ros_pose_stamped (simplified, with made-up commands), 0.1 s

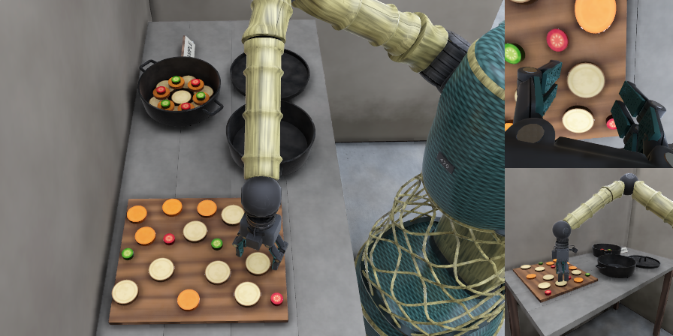R 704 -11 871, 0 0 -100, -68 74 0, 80. Base. Camera 993 575 1993, -26 -57 -78, -91 42 0
pose: {position: {x: 0.7040, y: -0.0114, z: 0.8715}, orientation: {x: 0.363, y: -0.932, z: 0.001, w: 0.002}}
gripper: {position: 0.0799}
base: {forward: 0.0000, left: 0.0000, turn_left: 0.000}

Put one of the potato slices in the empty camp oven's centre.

pose: {position: {x: 0.7055, y: -0.0111, z: 0.8652}, orientation: {x: 0.363, y: -0.932, z: 0.001, w: 0.002}}
base: {forward: 0.0001, left: 0.0000, turn_left: 0.000}
